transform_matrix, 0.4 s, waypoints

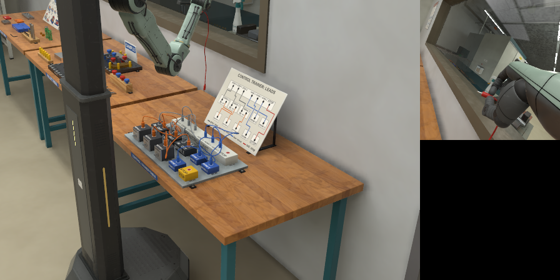R 652 422 497, 28 54 -79, 61 54 58, 0, tips 24 46 128, 24 70 131, 8 54 75, -13 51 68. Base. Camera -720 -1841 1078, 48 76 -44, 85 -53 1
matrix: -0.739 0.614 0.276 0.652 0.647 0.535 0.543 0.422 0.186 0.580 -0.793 0.497; gripper: 0.000; thumb: 0.024 0.046 0.128; index: 0.024 0.070 0.131; middle: 0.008 0.054 0.075; ring: -0.013 0.051 0.068
base: 0.000 0.000 0.000

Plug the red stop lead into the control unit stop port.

matrix: -0.739 0.614 0.276 0.652 0.647 0.535 0.542 0.422 0.185 0.580 -0.793 0.497; gripper: 0.001; thumb: 0.025 0.050 0.126; index: 0.025 0.066 0.129; ring: -0.013 0.051 0.067
